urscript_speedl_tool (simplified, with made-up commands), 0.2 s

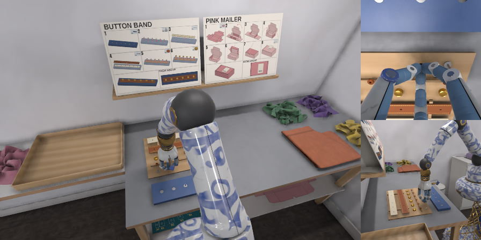R -56 725 480, 1 100 -1, -96 1 27, 0, tips 0 -7 147, 7 4 147, -7 4 147. Base. Head -15 41. Camera 768, 0 66 75, 100 0 0

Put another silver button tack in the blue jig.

speedl(in_tool([0.121, -0.070, -0.054, 0.13, 0.20, 0.00]), a=5)
rq_move(255)
set_thumb([0.000, 0.008, -0.005])
set_index([-0.006, -0.003, -0.004])
set_middle([0.008, -0.004, -0.007])
set_base([0.000, 0.000, 0.00])
set_head([0.00, 0.00])
